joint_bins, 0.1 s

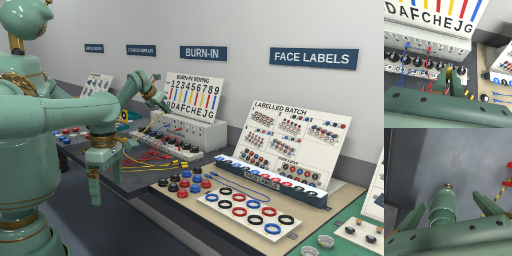R joints 60 98 -59 143 -122 98 -132, 284 -370 157, -1 0 -100, -54 -84 0, 110. L joints 52 9 -27 104 46 -135 90, 616 191 218, 66 23 -71, 33 -94 0, 11. Torso joints 305. Base. Camera 227 -1131 528, 34 90 -28, 93 -36 -1

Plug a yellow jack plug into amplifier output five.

128 128 128 128 128 128 128 255 126 142 129 124 128 147 118 0 128 128 128 128
